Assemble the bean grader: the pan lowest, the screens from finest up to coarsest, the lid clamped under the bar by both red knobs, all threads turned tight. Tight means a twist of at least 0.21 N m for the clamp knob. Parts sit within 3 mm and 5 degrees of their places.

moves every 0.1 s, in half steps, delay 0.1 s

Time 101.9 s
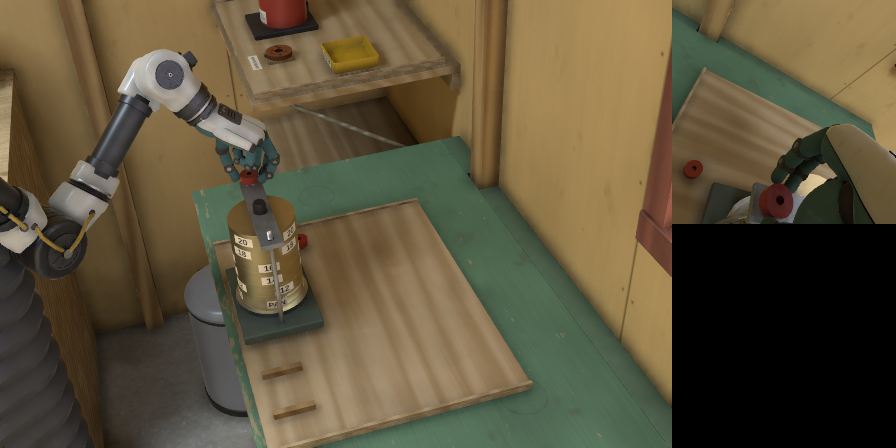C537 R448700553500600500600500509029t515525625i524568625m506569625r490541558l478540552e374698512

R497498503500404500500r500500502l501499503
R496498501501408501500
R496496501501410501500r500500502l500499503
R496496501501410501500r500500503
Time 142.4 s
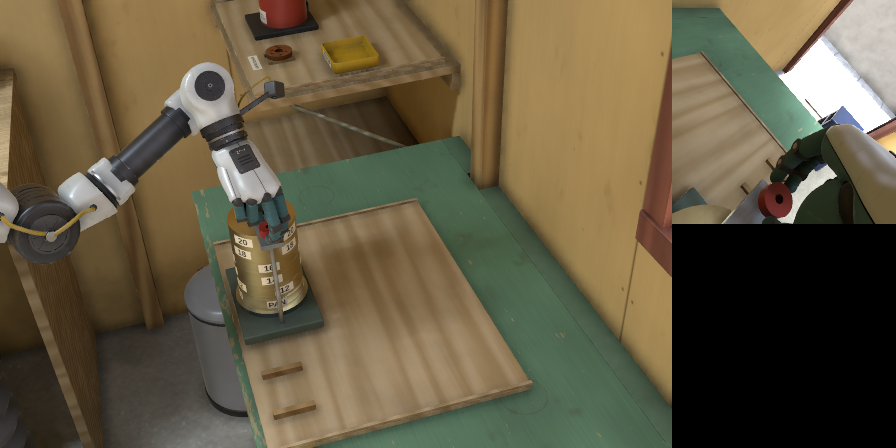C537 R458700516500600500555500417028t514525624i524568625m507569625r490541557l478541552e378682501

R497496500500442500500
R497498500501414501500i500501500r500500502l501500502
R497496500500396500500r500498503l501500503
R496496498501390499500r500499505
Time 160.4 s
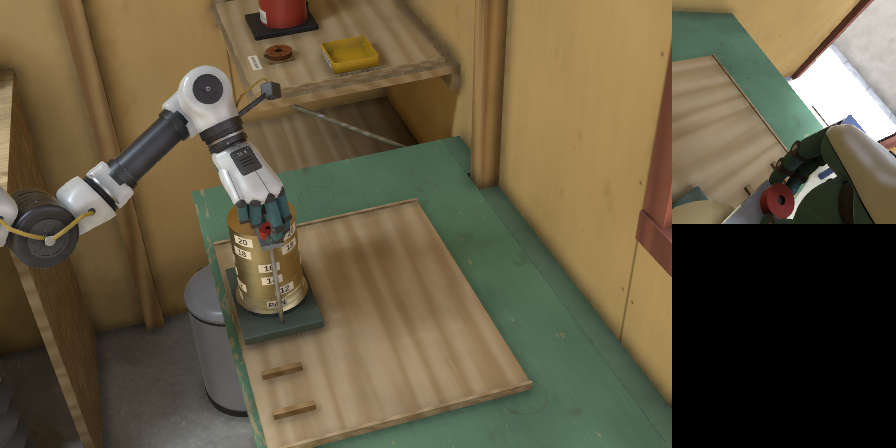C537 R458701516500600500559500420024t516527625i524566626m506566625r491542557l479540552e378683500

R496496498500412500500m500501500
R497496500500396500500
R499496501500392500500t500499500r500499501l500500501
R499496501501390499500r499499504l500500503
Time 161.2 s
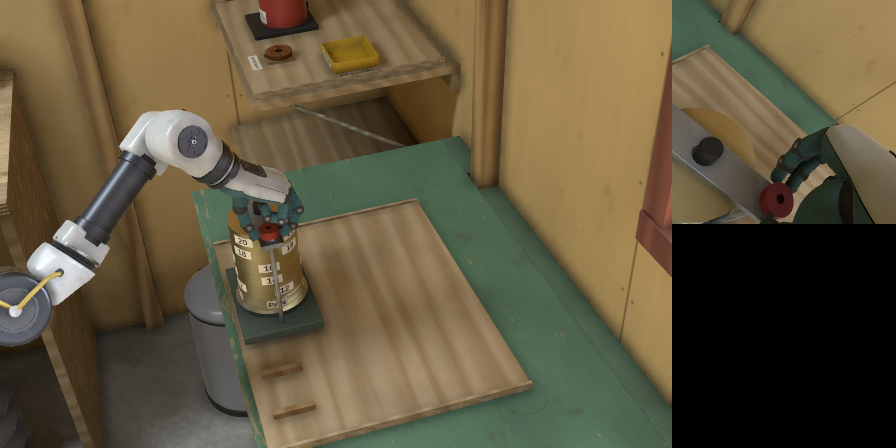C537 R458701516500600499589500545029t515524625i524569626m506569625r490541561l478539555e378687462

R497494503503400500500r500500502l501500502
R497494503503402500500r500500502
R499496501501404501500r500500502
R500496500501404501500t500503500i500498500r500500502l500500501
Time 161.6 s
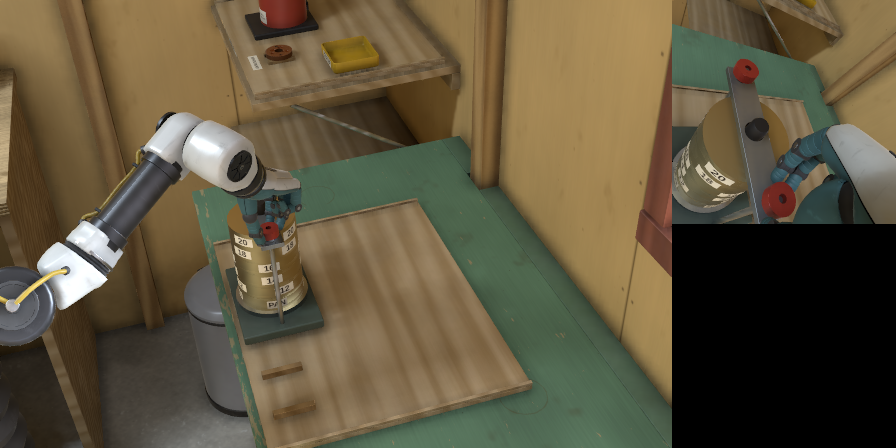C537 R458701516500600499534501594029t515525625i524569626m507569625r490541564l479539559e387676452

R499496501503414500500t500507500i500494500
R497494503503432500500
R496494501500470500500t500501499i500494500
R496496501499520499500t499507498i499497499m500498500l500500499
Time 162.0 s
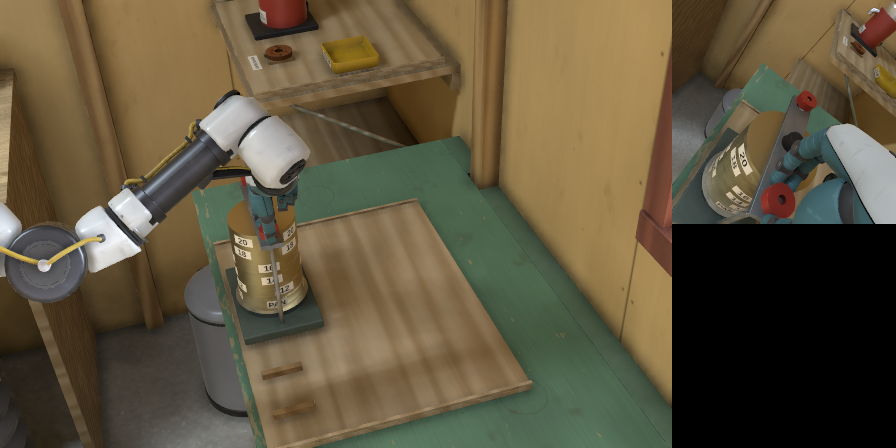C537 R458701516500600500472500596025t516527625i524566626m507569625r490540566l479539560e396669466

R496496498499558499500t500516495i499495498m499494498r500500498l500500498
R496496498500582500500t501524493i498492497m499491497r500500497l501500497
R497496500500592500500t503523493i498490497
R497494503500596500500t503519494i498490497r500500497l501501497
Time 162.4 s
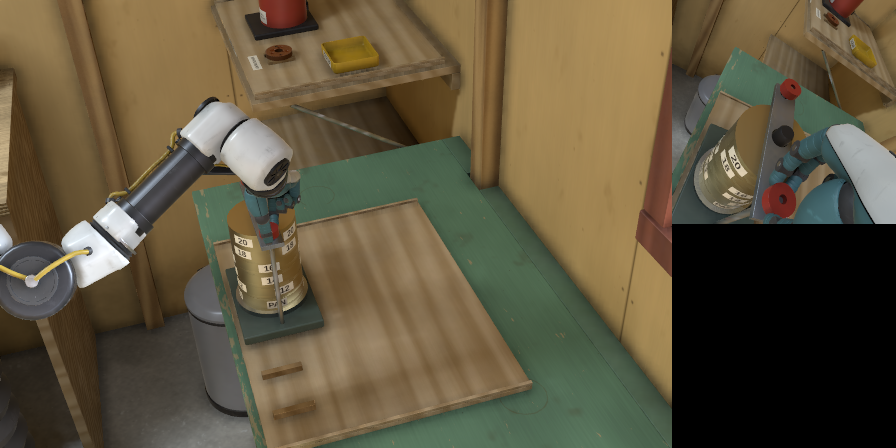C537 R458701516500600499507501600022t514529624i524565625m506567625r490540564l479539558e391673456

R498496504501598499500t503515496i498491498m500493498r500500497
R500496503500600497500t503517495i498490497l501500498
R499496501499604499500t504521493i498489497m500492497r500500497l500500498
R500496500500606500500l500500498
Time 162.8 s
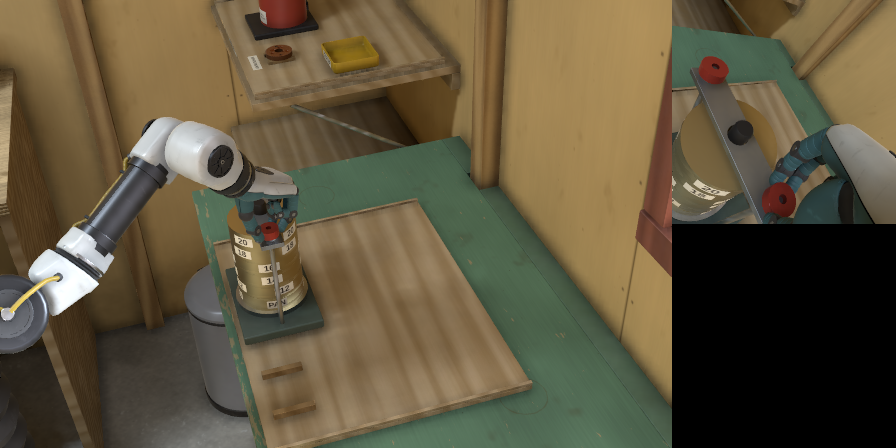C537 R458701516500600500572500570022t515529625i524565626m506567625r490540561l479540555e382682453

R500496500499604501500r500501497l500500498
R500496500499606501500l500501498
R500496500497610500500
R499496499497612500500t502521493r499501499
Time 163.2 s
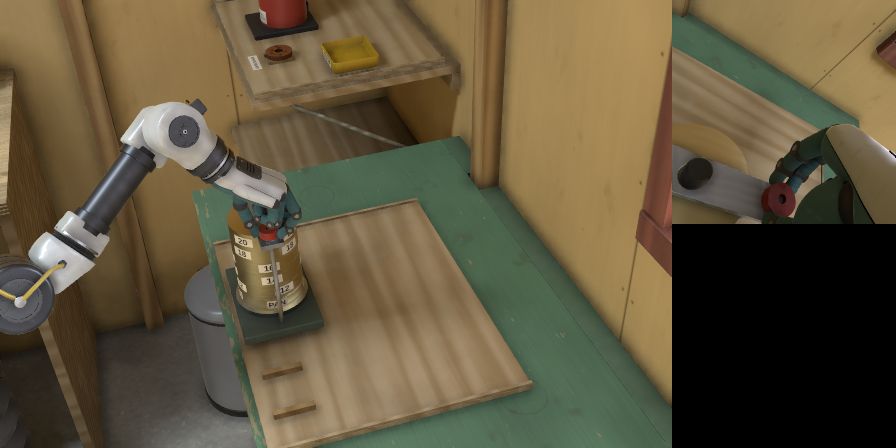C537 R458701516500600501600500497021t516529625i524565626m506567625r491541557l479540552e374690477

R499496499497608503500t501518495i499491497m500494498l500501499
R497496497497592503500t500507498i499496499m500497499r500501500
R497494497497568500500t500499500i500501500m500501500r501499500l500499500
R494494497499538499500t501498500i500503500m500503500l500499501
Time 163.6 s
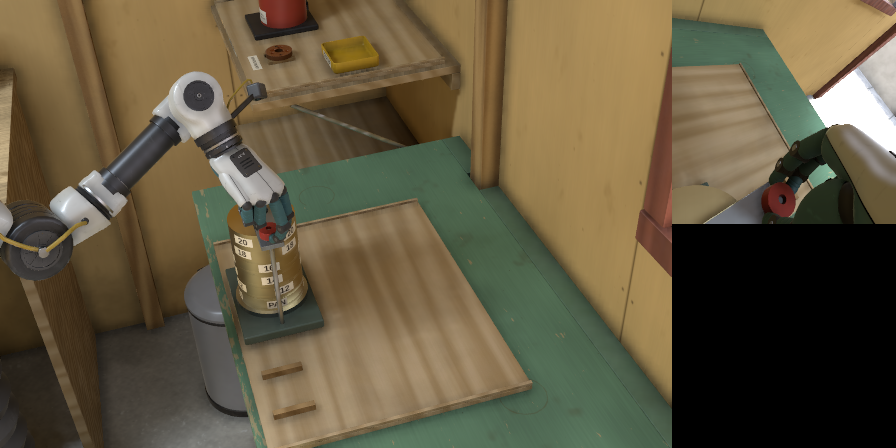C537 R458701516500600500564500423023t515528625i524565626m506567625r490542557l478541551e378683500

R494496497500514500500t501498500i500504500m500504500
Rm500502500
Rm500499500
R497496503m500498500
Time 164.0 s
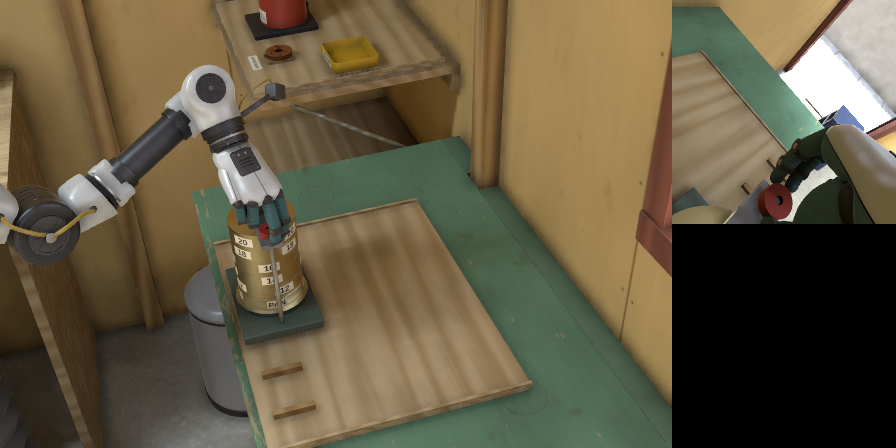C537 R458701516500600500555500416029t516525625i524569626m506570625r491541557l478540552e378682501

hold
R497496503
Rt500499500r500500502l501500502
Rt499499500l501499504
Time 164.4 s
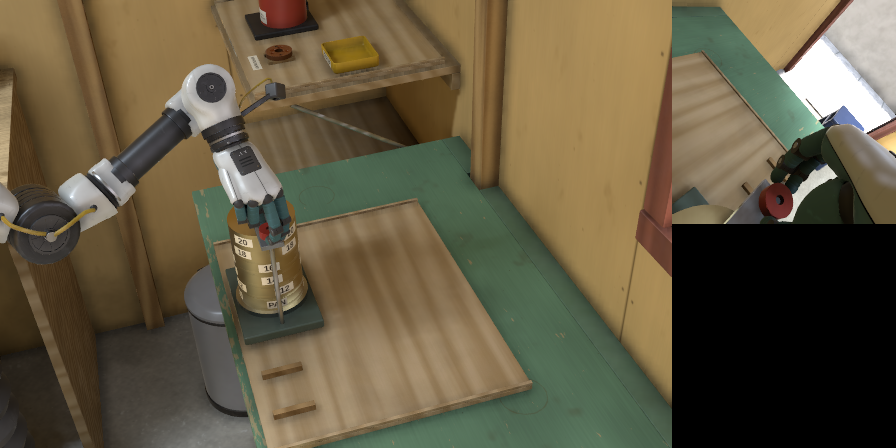C537 R458701516500600500555500417028t516525625i524569626m506568625r491541557l478540552e378682501

Rm500501501r499500505l500499503
Rt499500500r499499504
Rl500500502
R496496501500492500500r500500502
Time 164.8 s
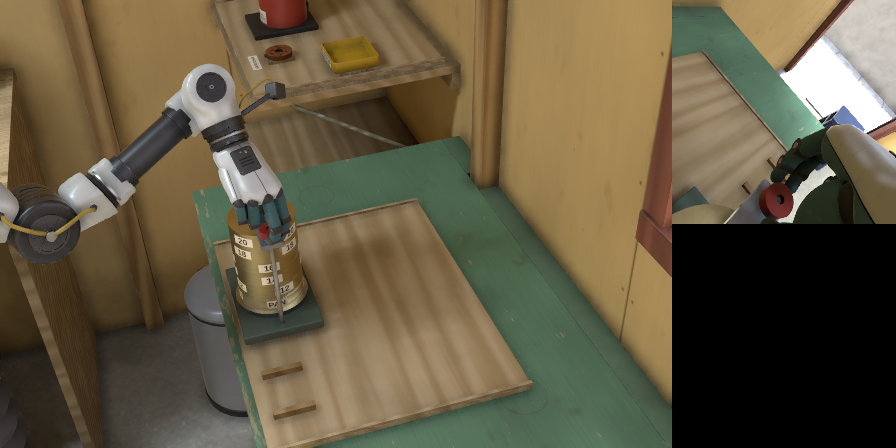C537 R458701516500600500555500417030t515524625i524569626m506569626r490540561l478539556e378682501

R496496501500470500500r500500502
R497496500500444500500r500500502l501500502
R497498500500416500500r500500502
R497496500500396500500r500500502l500500502
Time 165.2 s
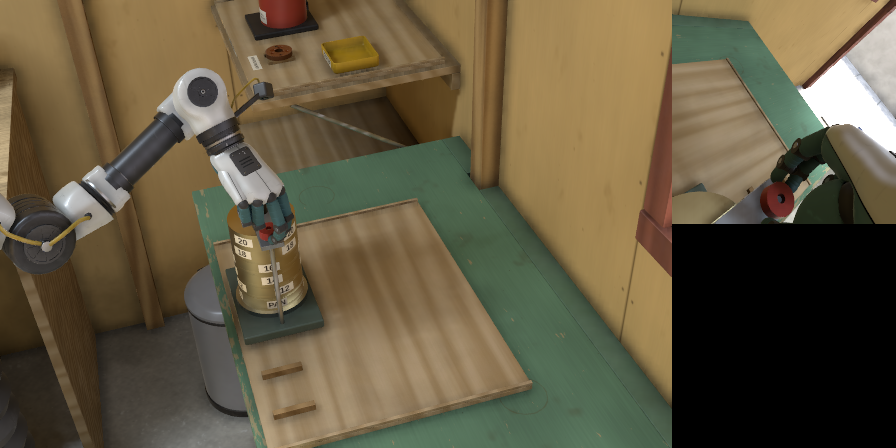C537 R458701516500600500572500431030t515524625i524569626m506569626r490540564l478539558e376685497

R497496500501390499500
R497496500501390499500l500500501
R497496500500394500500
R497494503500396500500
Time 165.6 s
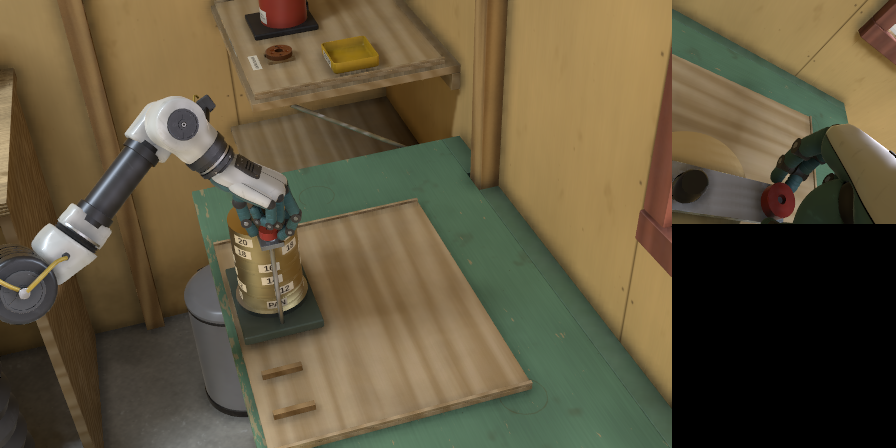C537 R458701516500600500600500504030t515524625i524569626m506569626r490540566l478539559e375690475

R497494503503394500500
R497496503504396502500
R497496500501398501500
R499494501501402501500
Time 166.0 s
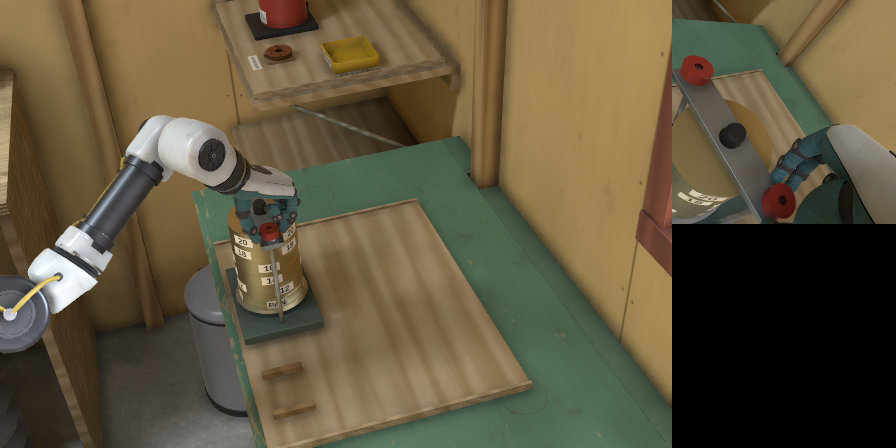C537 R458701516500600499567501574030t515524625i524569626m506569626r490540566l479539560e383681454

R499494501501406501500
R500496500501406501500
R499496501501414501500t500507500i500494500m500494500
R499494501503430500500
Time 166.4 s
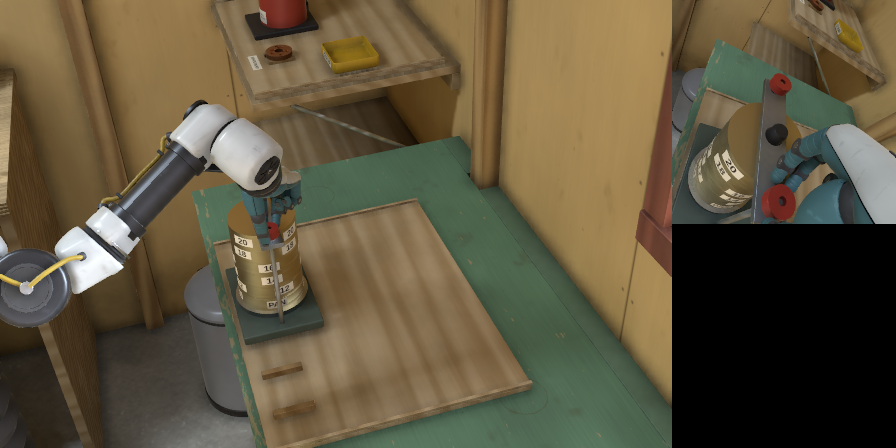C537 R458701516500600499501501600030t515524625i524569626m506569626r490540566l479539560e392672458

Rt500502500i500494500m500494500
R496496501499514499500t499504499i499498500m500498499
R497498500499554499500t499513497i499496499m500496498r500500499l500500499
R497498497499580499500t501521494i499494498m500493497r500500497l501500497
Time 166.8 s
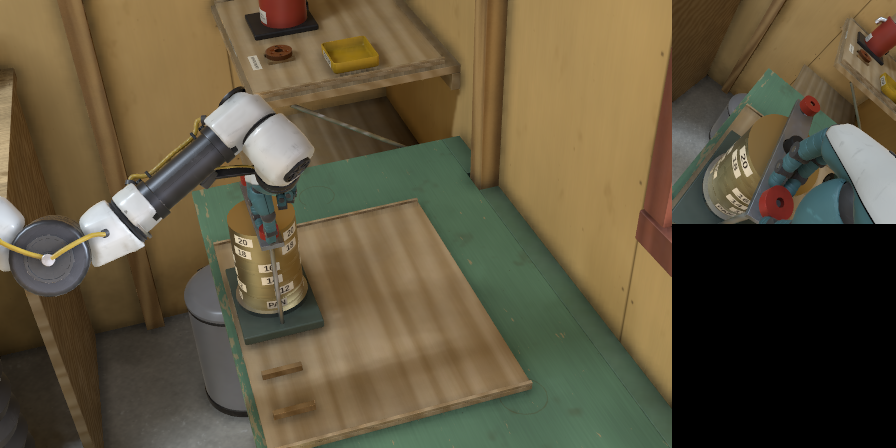C537 R458701516500600500482500598024t515525625i524564626m506565626r490540566l479539560e394671461

R497496500500592500500t503525492i499490497m500490496
R497496503501596499500i498489496m500489495r500500497l501501497
R497496503501596499500m500488495r500500497l501500498
R496496504500600500500t503522493l500500498
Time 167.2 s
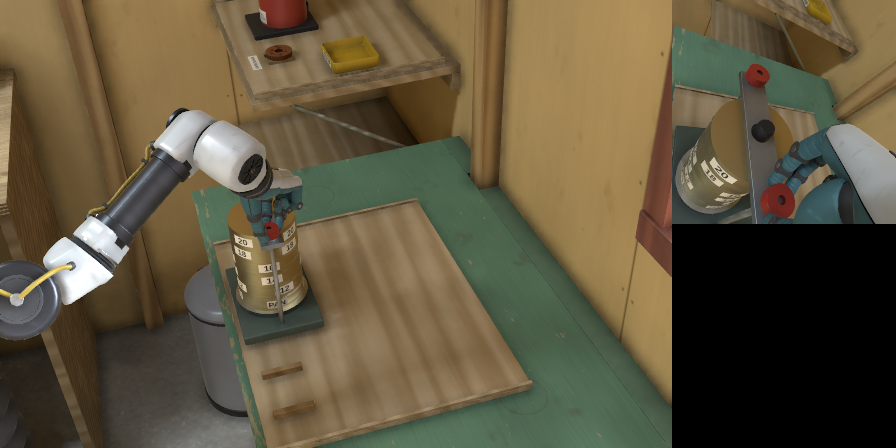C537 R458701516500600500540500592021t514528625i525564626m506565626r490540563l479539557e387676452

R497496503500604500500t504522493r500500497l500500498
R497496503500606500500
R497496503499606501500r500501497l500501498
R497496503499606501500
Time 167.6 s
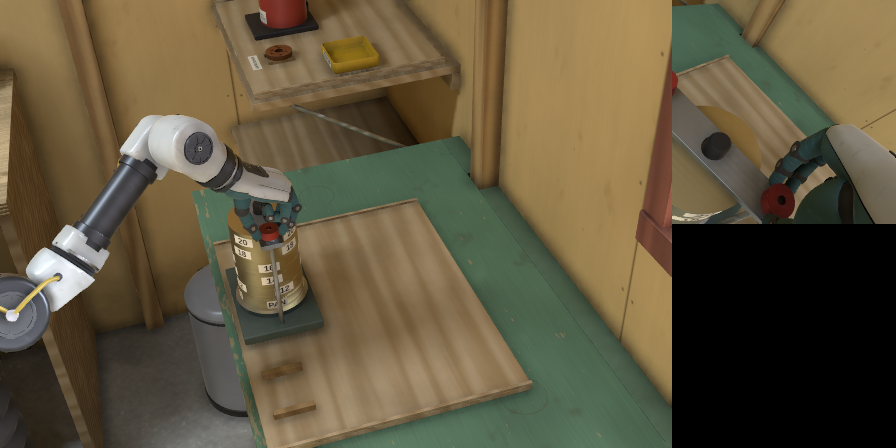C537 R458701516500600501596500529021t515528625i524564625m506565626r490540559l479540554e376689470

R496496501497610500500
R496496501497610500500r500501498l500501498
R496496501499608501500t503520494i498490497m499490496r500501499
R496496501499594501500t501509498i499495499m500495499l500500499
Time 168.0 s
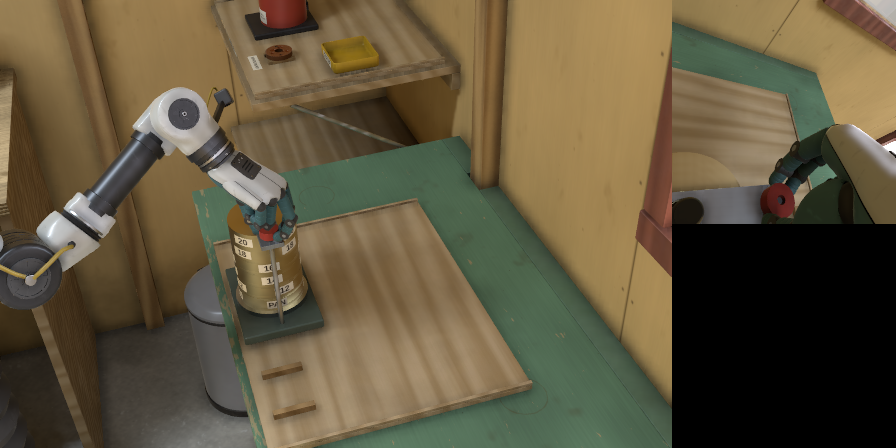C537 R458701516501600501591500458021t515528625i524564625m506565626r490541557l478541552e374689489

R496496501499570501500t500499500i500501500m500501500r500499501l500499501
R496496501499526501500t500497500i500503500m501503500
R496496501499476501500t500496500i500504500m500504500
R496496498499434501500
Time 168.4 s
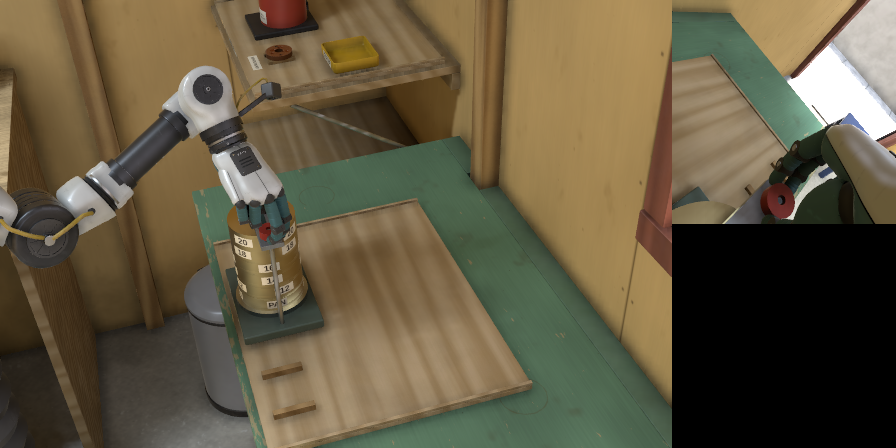C537 R458701516501600500560500420025t515526625i524566626m506567626r491540557l478540552e377683500

R497496500500406500500m500502500
R497496500500394500500m500500499r500500502l501500502
R497496500500390500500r500500504l501499504
R499496501500390500500t500501500r500499504l500499503
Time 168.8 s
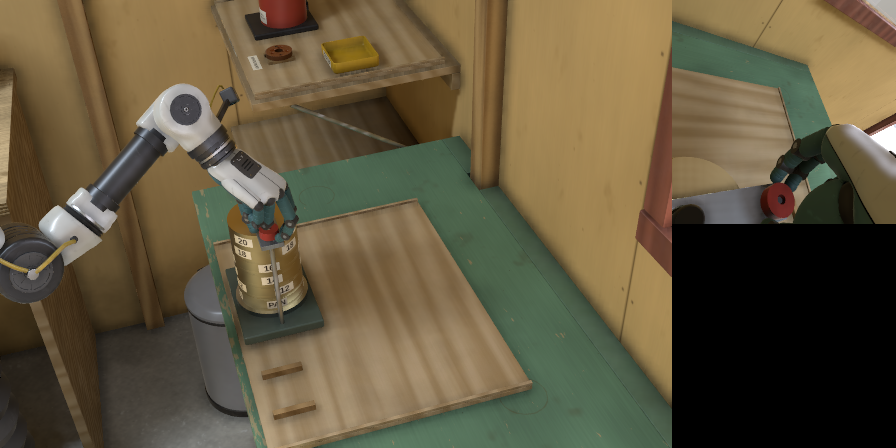C537 R458701516500600500596500471031t515524625i524569626m506570626r491540558l478540553e374690486

R497496503501394501500i499500500r499501504
R496496501501396501500r499501503l500500502
R496496501503394500500r500501503
R496496501503398500500r500500502
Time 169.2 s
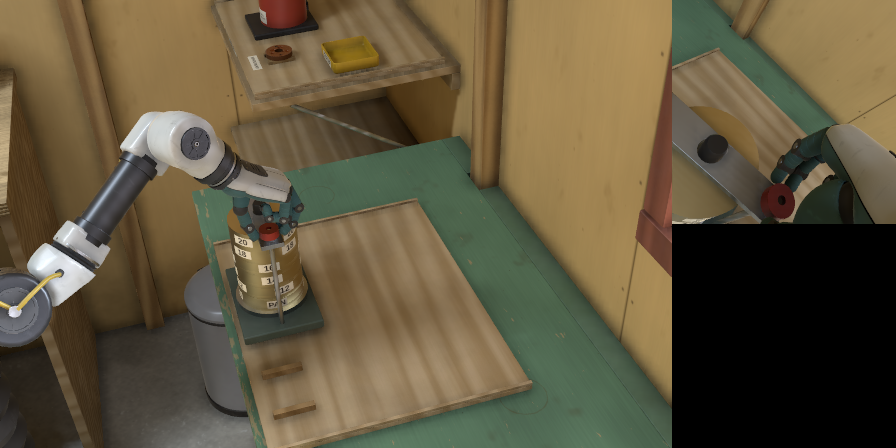C537 R458701516500600499587501550030t515524625i524569626m506569625r490541563l478539556e379686461

R499494501501404501500r500500502l500500502
R500494503501404501500
R500496503501404501500
R500496500501406501500t500507499i500494499m500496500l501500501
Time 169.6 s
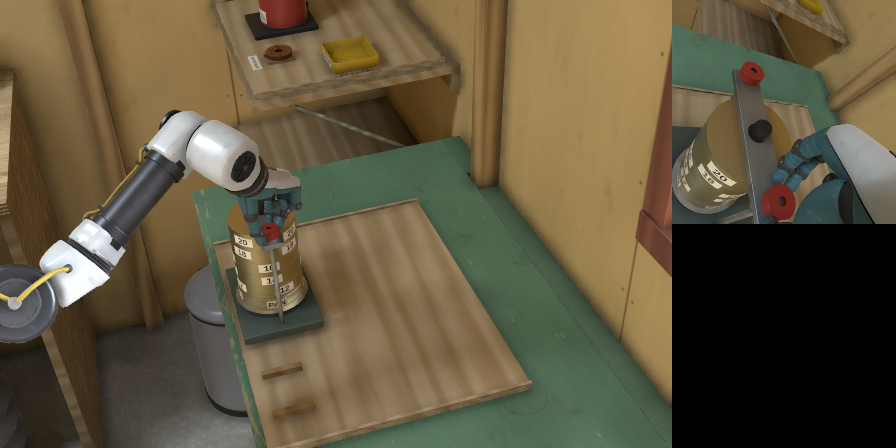C537 R458701516500600499530501596030t515525625i523569626m506569625r490541566l478539559e388675453

R499494501501420501500m500495500
R496494501501440501500t500501500i500494500
R496496501501484499500t499502499i500501500m500500499
R497496500499532499500t499510497i500498499m500498498r500500499l500500499
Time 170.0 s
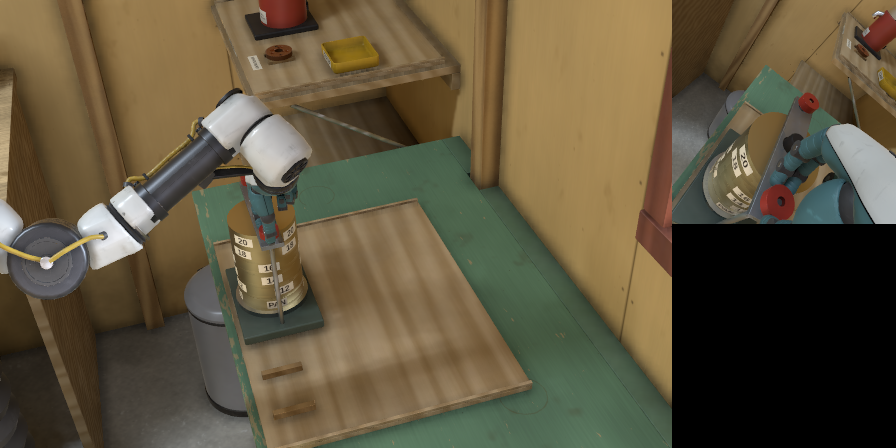C537 R458701516499600500470500596024t516526625i524565625m506566625r490541566l479539559e396669467

R497496497499566499500t500519495i499495498m500494498r500500497l500500497
R497496500500586500500t502523493i499491497m500491497
R496496501500594500500t503521494r500500497l501500497
R497496503500596500500r500500497l501501498
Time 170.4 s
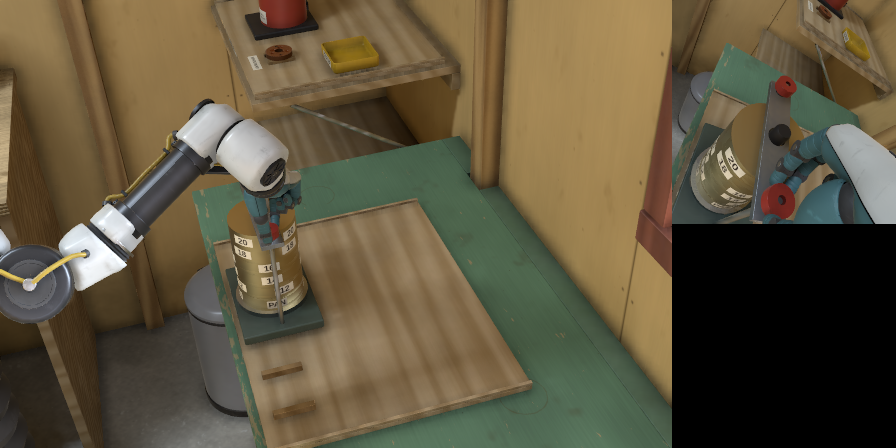C537 R458701516500600499512501599022t514528624i524565625m507566625r490541564l479539557e390673456

R496496504501596499500t503519494l501501498
R497496503501602499500m499490497r500500497l500500498
R497496503500604500500
R497496503497606500500t504519494r500501497l500500498
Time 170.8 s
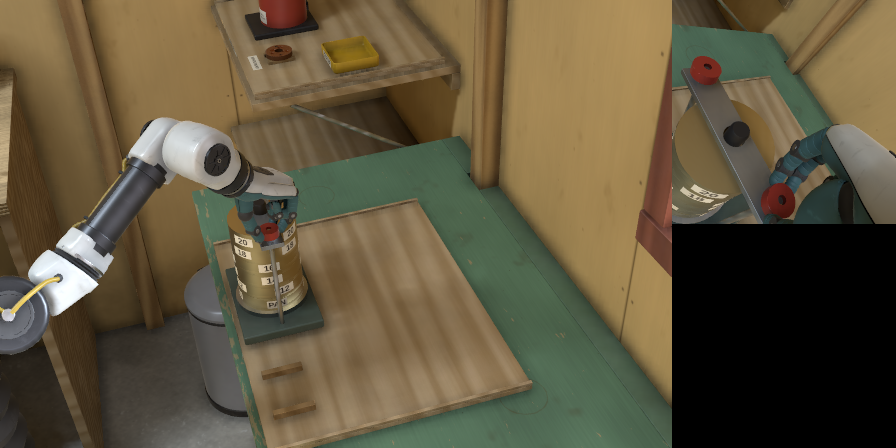C537 R458701516500600501576500565022t514528624i524565625m507566625r490541561l479540554e381683455

R497496503497606500500
R499496501499608501500
R499496501499610501500r500501498l500501499
R496496501497612500500
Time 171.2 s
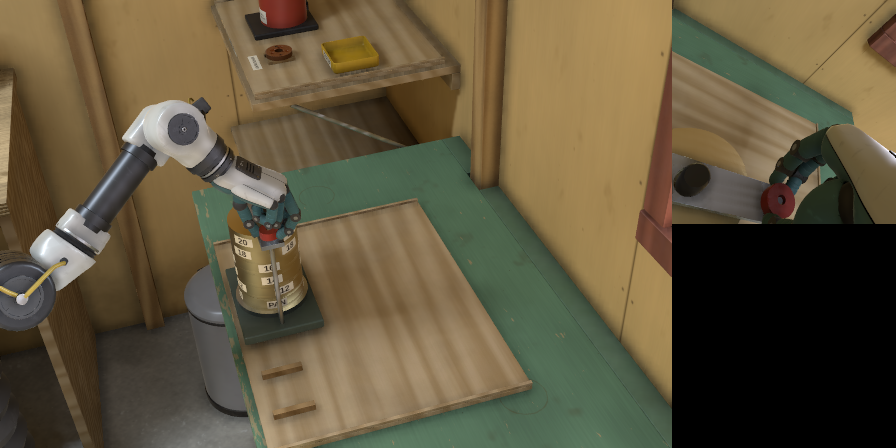C537 R458701516500600501600500491022t515528624i524565625m506565625r490541558l479540552e374691479

R496496501497604500500t502514496i499493498m500494497
R496496501499584501500t500504499i500498499m500498499r500500501l500499500
R496494501499560501500t500499500i500501500m500501500r500499501l500499501
R496494501499530501500t500497500i500503500m500503500
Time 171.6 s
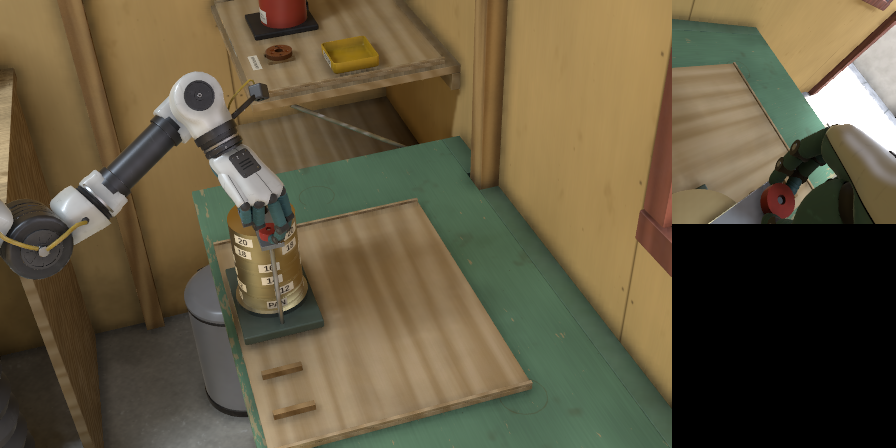C537 R458702516501600501566500425022t515528624i525565625m506566625r490542557l478541552e376684498

R496496501499510501500m500502500
hold
hold
hold
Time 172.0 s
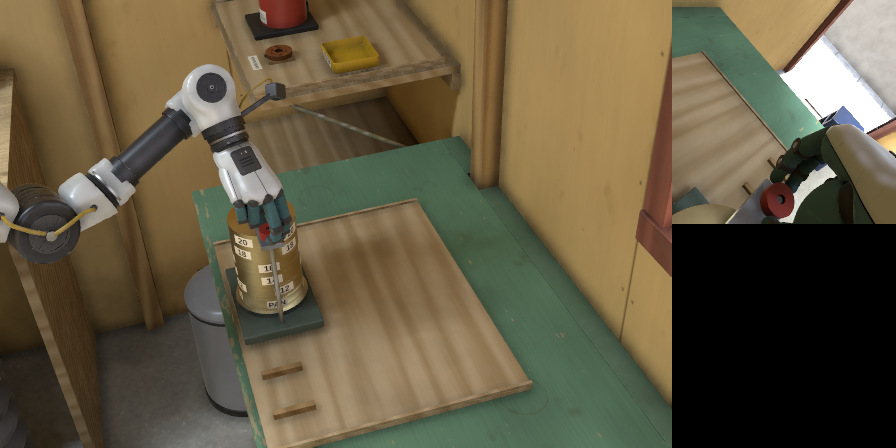C537 R458701516500600500555500416028t515525624i525568625m506568625r490541558l478540553e378682501

R497496500
hold
R497498497
hold
Rr500500502l501500502
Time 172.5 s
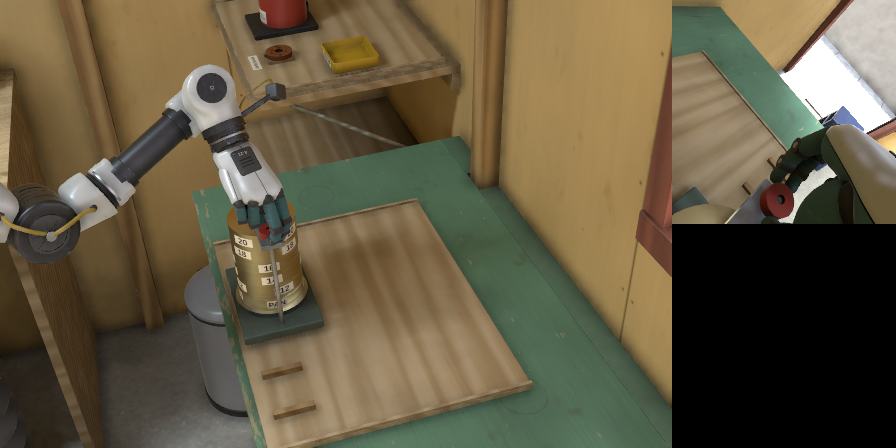C537 R458702516500600500555500417028t515525624i525568625m506568625r490541558l478540553e378682501

Rr500499504
Rr500500503
R497496500500486500500r500500502l500500502
R497496500500462500500
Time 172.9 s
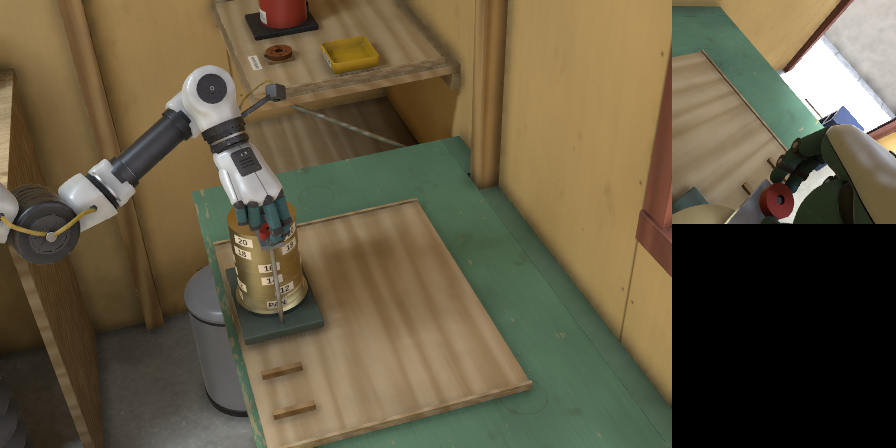C537 R458702516500600500556500417028t515525624i525568625m506568625r490541561l479540555e378682501

R497496500500434500500i499500500r500500502l500500502
R497496500500408500500
R496496498500396500500r500500502l501499502
R497496500501390499500r500500502l500500502
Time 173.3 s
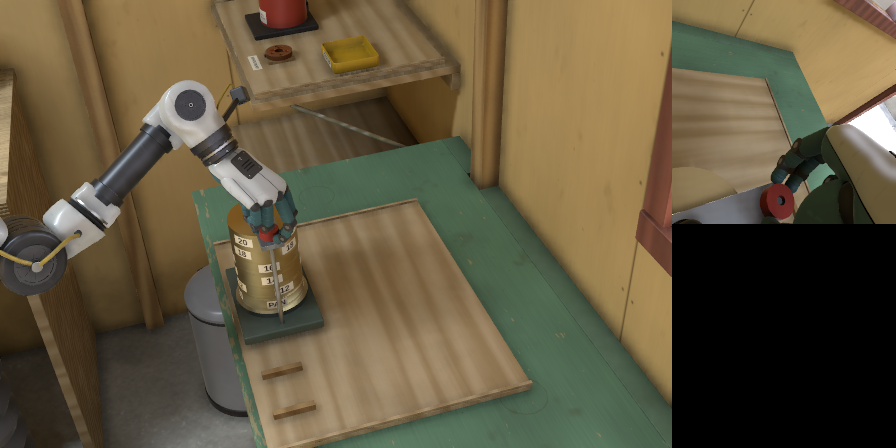C537 R458702516500600499592500460028t515525624i524568625m506568625r490541563l478540557e374688491

R497496503503392500500l500500502
R496496501501394501500m500501500r500500502
R496496501500394500500
R497496503501394501500
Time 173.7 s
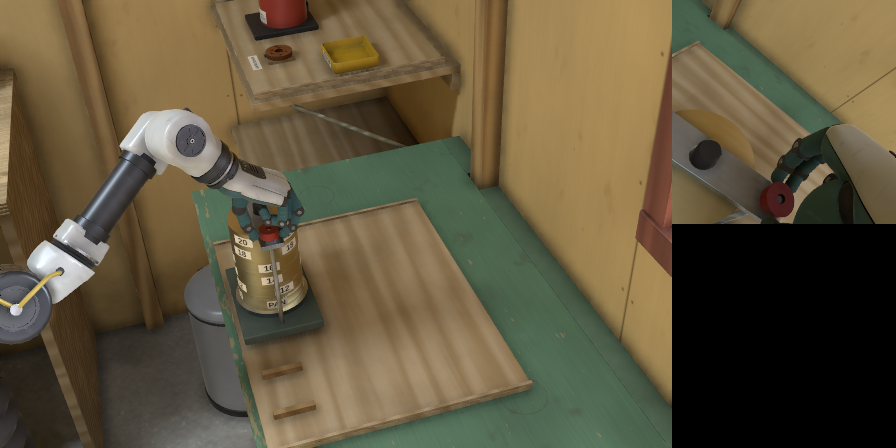C537 R458702516500600499592500539029t515525624i524568625m506569625r490541565l478539559e377689467

R497494503501396501500
R499494501503402500500
R499494501504404502500
R500496500503406503500
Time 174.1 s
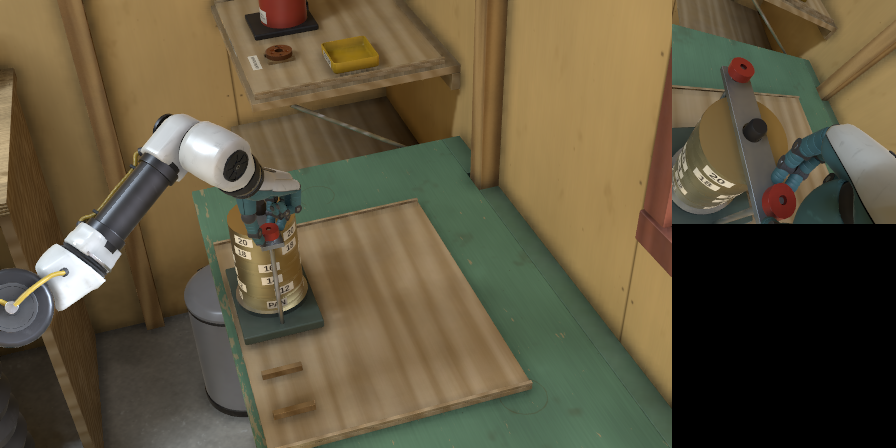C537 R458702516500600499539501592029t515525624i524568625m506569625r490541566l478540559e385678452

R500496500501406501500t500503500i500498500m500497500
R499496501500418500500t500505500i500497500m500496500
R499494501501438499500i500496500m500496500
R496494501500480500500t499499500i500496500m500499500
